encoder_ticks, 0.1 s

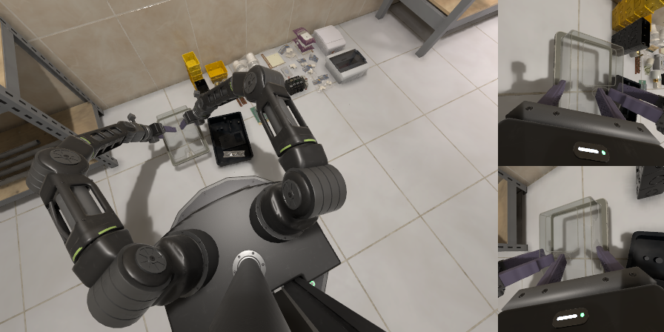R joints 10 82 14 67 -17 12 -4, 670 -7 141, 35 43 -83, 18 -90 -39, 71. L joints 20 79 14 66 -4 20 -26, 672 109 141, 32 -43 -84, -20 -90 39, 71. Torso joints 54. Camera 23 -24 1037, 32 -16 -93, -44 -90 0
2157,2984,2204,2808,1859,2185,1999,71,2271,2943,2208,2796,2002,2276,1751,71,54

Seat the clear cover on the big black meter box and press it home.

2200,2914,2217,2917,1861,2154,1991,68,2239,2914,2215,2863,2007,2252,1767,68,54
